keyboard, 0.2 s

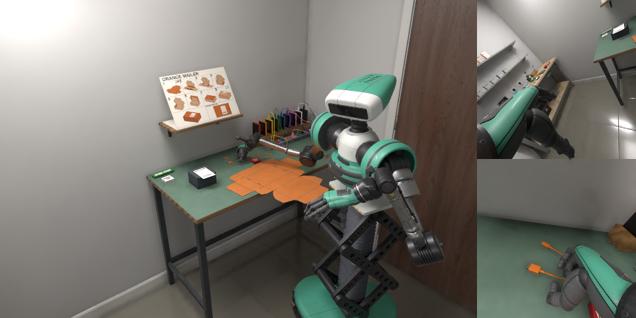R -45 904 1938, -39 91 -11, -27 0 96, 16, tips 17 25 107, 17 68 108, 6 44 74, -10 40 66, -21 39 59. L 250 635 898, -26 96 6, 94 27 -21, 96, tips 15 12 123, 21 -106 124, 4 -106 125, -13 -107 122, -28 -104 102. Base. Camera 1763, -2 42 91, 100 4 0

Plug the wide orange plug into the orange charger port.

R> a3 r1 s1
